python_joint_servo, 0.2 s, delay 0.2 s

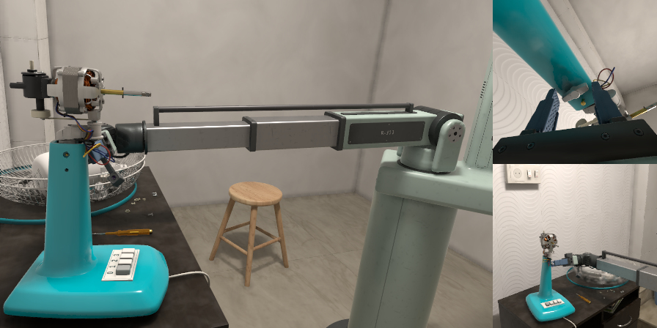R joints 49 88 234 241 94 -81 -69, 870 -623 231, 85 53 6, -50 76 40, 52. Camera 1372 -98 458, -89 -35 -30, -38 92 8
arm.servo_j([0.860, 1.527, 0.234, 0.241, 1.640, -1.419, -1.212])
arm.gripper.move(0.052)

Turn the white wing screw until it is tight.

arm.servo_j([0.860, 1.527, 0.233, 0.240, 1.639, -1.413, -1.592])
